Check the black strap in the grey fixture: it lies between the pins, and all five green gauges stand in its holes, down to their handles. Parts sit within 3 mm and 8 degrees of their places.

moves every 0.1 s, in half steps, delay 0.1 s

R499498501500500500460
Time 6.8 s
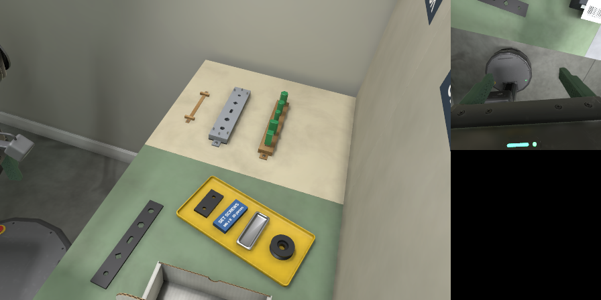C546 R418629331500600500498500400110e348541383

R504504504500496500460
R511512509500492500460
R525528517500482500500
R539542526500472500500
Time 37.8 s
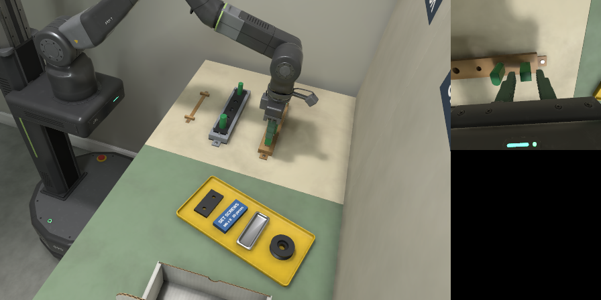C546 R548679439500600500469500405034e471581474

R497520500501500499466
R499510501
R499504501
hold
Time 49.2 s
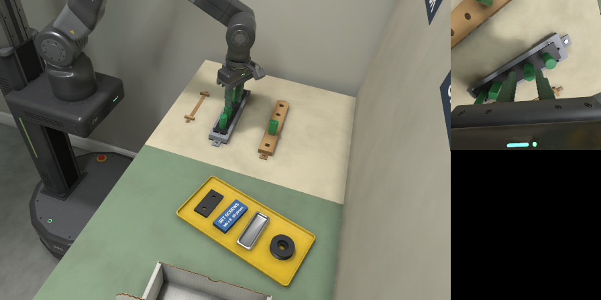C546 R523670462500600500433500426031e451559487

R571496473500464500500
R571496473501464499500
R570496474501466499500
R568500473500468500500
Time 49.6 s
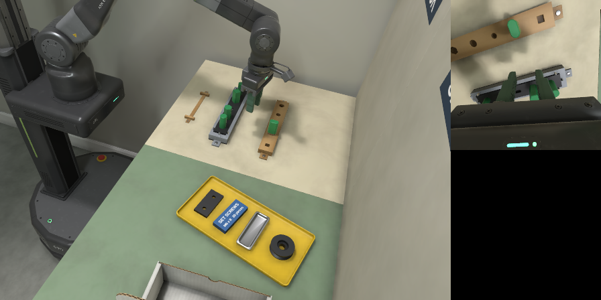C546 R540669455500600501457500410031e461568483

R567508474499470499500
R555514479499480499500
R538516485
R520512492500498500500
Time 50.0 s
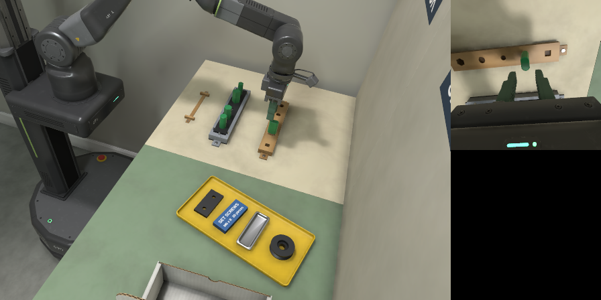C546 R551672451500600500468500405031e470578481

R507506496
hold
hold
hold
R499508501
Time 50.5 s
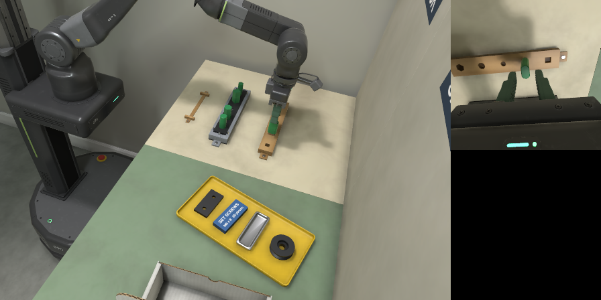C546 R552673451499600500468500405031e471579480

R499520501
R497532500
R497536500
R497530500500500497500
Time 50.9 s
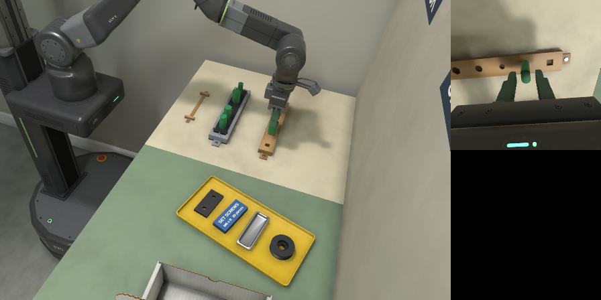C546 R552679451499600500468500405031e473582480

R499520501500500497469
R497508500
R497504500
hold
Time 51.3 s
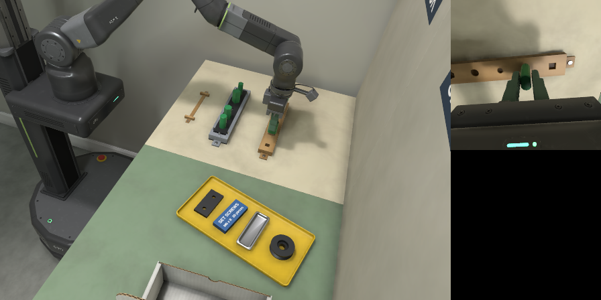C546 R552682451501600500468500405014e473582480

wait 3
R499484501
R497468500
R491450506500506500500
R484446510500514500500
